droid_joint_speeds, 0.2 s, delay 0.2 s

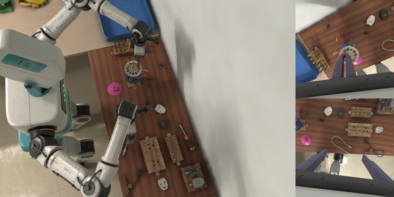R joints 119 45 -92 104 -65 102 -119, 410 -200 311, 0 0 -100, 0 -100 0, 128. L joints 121 28 -116 77 -61 86 30, 530 182 251, 0 0 -100, -22 -98 0, 7. Torso joints 291. Base. Camera 366 -513 1514, 12 34 -93, 98 -19 6

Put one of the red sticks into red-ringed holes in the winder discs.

[0.00, 0.00, 0.00, 0.01, 0.00, 0.00, 0.00, 0.00, -0.19, 0.04, -0.07, 0.14, -0.15, -0.25, 0.08, 1.00, 0.000, 0.000, 0.000, 0.00]
